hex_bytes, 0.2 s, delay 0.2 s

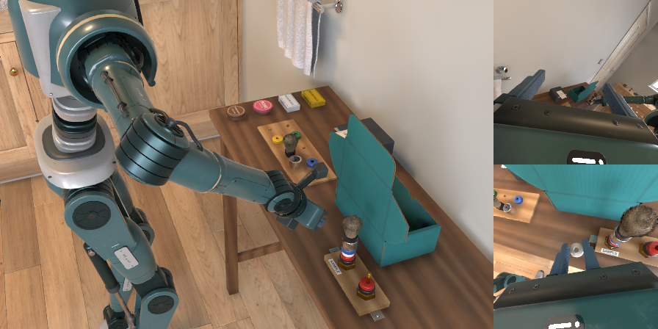R 137 859 888, 44 77 47, 72 1 -70, 25. L -106 442 1476, 89 7 -46, -43 -23 -87, 110. Base. Camera 962, 0 63 78, 100 1 0

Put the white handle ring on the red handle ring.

800A527CA7338048F0FFC800800800800800800000800800800
